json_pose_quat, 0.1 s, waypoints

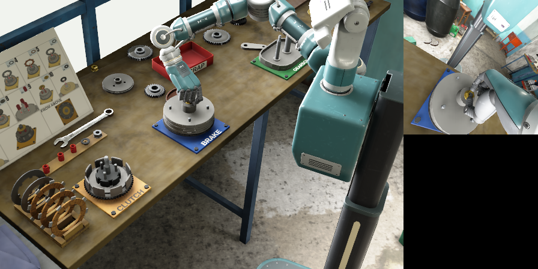R 498 -98 955, 0 -1 -100, -94 35 -1, 7, tips 17 32 106, 18 61 108, 6 45 63, -10 43 55, -22 42 51. Base. Camera -75 1145 2044, 29 -69 -67, -91 -42 3
{"arm": {"position": [0.498, -0.098, 0.955], "rotation": [0.001, 0.570, -0.821, 0.004], "gripper": 0.007, "thumb": [0.017, 0.032, 0.106], "index": [0.018, 0.061, 0.108], "middle": [0.006, 0.045, 0.063], "ring": [-0.010, 0.043, 0.055], "little": [-0.022, 0.042, 0.051]}, "base": [0.000, 0.000, 0.000]}

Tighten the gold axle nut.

{"arm": {"position": [0.499, -0.098, 0.953], "rotation": [0.003, 0.338, -0.941, 0.003], "gripper": 0.000, "thumb": [0.019, 0.042, 0.102], "index": [0.020, 0.050, 0.102], "middle": [0.006, 0.044, 0.063], "ring": [-0.011, 0.044, 0.055], "little": [-0.021, 0.041, 0.051]}}
